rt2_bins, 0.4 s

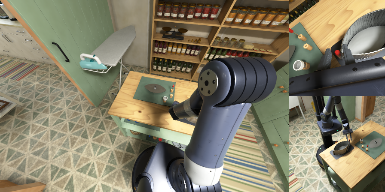R 455 118 902, 73 -16 -67, -21 -98 0, 31. Base. Camera 4 190 1524, 51 29 -81, 49 -87 0

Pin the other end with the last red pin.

0 113 135 146 128 128 130 183 128 128 128
